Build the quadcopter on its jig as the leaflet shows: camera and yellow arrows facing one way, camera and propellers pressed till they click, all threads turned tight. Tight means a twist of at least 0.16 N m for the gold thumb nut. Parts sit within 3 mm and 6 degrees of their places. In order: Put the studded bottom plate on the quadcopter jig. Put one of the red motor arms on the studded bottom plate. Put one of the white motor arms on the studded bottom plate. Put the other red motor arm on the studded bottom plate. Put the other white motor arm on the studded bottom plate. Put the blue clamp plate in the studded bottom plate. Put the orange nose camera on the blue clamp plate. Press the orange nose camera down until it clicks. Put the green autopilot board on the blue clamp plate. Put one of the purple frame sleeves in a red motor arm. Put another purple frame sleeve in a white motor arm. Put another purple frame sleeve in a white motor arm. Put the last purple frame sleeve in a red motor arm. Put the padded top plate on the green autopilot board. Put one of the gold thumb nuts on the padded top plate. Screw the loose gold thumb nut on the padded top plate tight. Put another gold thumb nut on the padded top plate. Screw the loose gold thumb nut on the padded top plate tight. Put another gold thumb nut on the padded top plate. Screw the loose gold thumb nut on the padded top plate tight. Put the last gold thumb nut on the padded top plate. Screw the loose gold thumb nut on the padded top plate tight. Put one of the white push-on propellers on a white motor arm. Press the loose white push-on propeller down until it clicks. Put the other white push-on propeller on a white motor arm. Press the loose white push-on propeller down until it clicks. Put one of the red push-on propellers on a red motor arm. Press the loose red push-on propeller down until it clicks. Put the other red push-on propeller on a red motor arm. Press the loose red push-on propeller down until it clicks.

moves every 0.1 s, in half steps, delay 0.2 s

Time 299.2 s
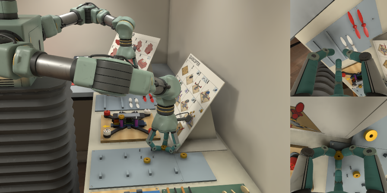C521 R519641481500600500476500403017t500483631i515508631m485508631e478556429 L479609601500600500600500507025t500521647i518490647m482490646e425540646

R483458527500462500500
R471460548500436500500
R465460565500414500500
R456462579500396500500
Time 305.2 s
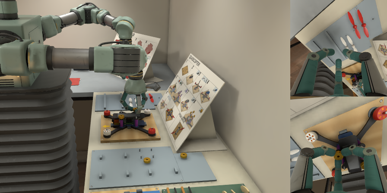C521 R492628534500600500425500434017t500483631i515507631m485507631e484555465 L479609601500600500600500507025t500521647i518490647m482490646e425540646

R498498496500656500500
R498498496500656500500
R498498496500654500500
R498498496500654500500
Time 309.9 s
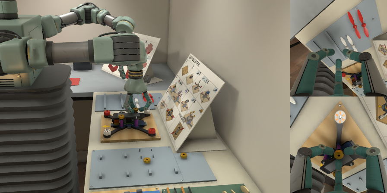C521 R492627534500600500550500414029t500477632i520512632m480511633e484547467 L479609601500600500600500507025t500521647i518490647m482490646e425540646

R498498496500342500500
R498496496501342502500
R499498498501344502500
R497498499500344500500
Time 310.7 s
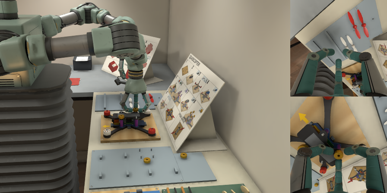C521 R492627534500600500583500556029t500477632i520512632m480511633e483540470 L479609601500600500600500507025t500521647i518490647m482490646e425540646

hold
R499498498
hold
Rt500504500i497498500m504498500
Rt500512500i490494500m510494500
hold
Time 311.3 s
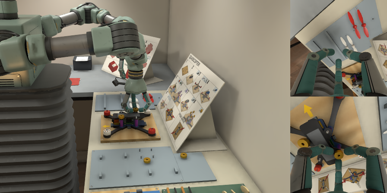C521 R492627534500600500576500565029t500477632i520512632m480511633e483540470 L479609601500600500600500507025t500521647i518490647m482490646e425540646

Rt500500499i499499499m502499498
Rt500502495i495497494m506496493
Rt500507492i489493489m512493488
R499498498500508500500t500509493i487492489m513492489
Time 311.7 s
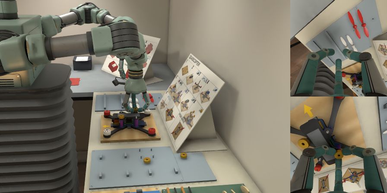C521 R492627534500600500576500565019t500483634i515509634m485509634e483539470 L478609601500600500600500507025t500521647i518490647m482490646e425540646

R496496497500546500500t500508495i488493491m512493491
R496496497500592500500
R496496497500630500500m511493492
R496498497500650500500t500505498i492496496m507496496
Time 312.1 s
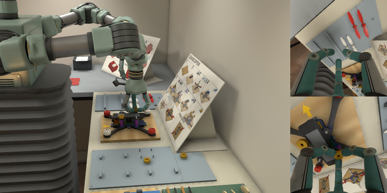C521 R492628534500600500579500562017t500483631i515508631m486508631e483540470 L479609601500600500600500507025t500521647i518490647m482490646e425540646

R498498496500656500500t500505497i492495495m508495495e503526494
R498498496500658500500t500506496i490494494m509494494
R499498498500656500500t500508495i489494492m511493492
R499498498500656500500i488493492
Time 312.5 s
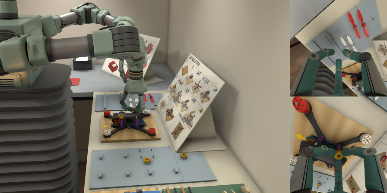C521 R492628534500600500600500493017t500483631i515509631m486508631e483542469 L479609601500600500600500507025t500521647i518490647m482490646e425540646

R499498498500656500500
R499498498500658500500
R499498498500658500500e503536496
R498496496500658500500
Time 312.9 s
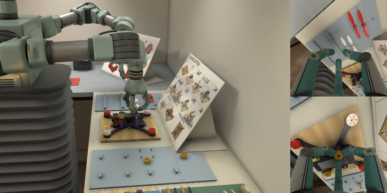C521 R492628534500600500562500421017t500483631i515508631m486508631e483546467 L479609601500600500600500507025t500521647i518490647m482490646e425540646

R498498496500658500500
R498498496500658500500
R498498496500658500500
R498498496500656500500
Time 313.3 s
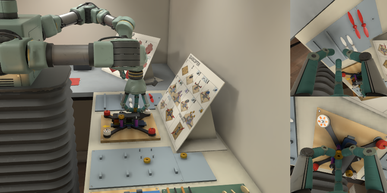C521 R492628534500600500482500402017t500483631i515508631m486508631e484551466 L479609601500600500600500507025t500521647i518490647m482490646e425540646

R498498496500656500500
R498498496500656500500
R498498496500658500500
R498498496500658500500
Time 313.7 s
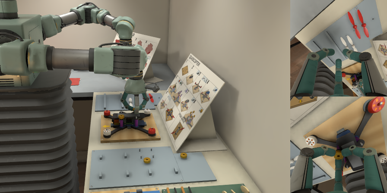C521 R492628534500600500415500448017t500483631i515508631m486508631e484556465 L479609601500600500600500507025t500521647i518490647m482490646e425540646

R498498496500658500500
R498498496500658500500e495546503
R498498496501658502500
R498498496501658502500
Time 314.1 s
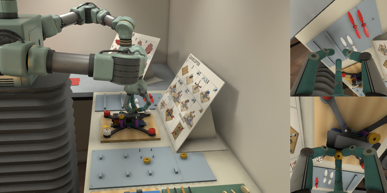C521 R492628534500600500404500529017t500483631i514508631m486508631e483561464 L479609601500600500600500507025t500521647i518490647m482490646e425540646

R498496496501656502500
R498498496500656500500
R498498496500656500500
R496498497500650500500
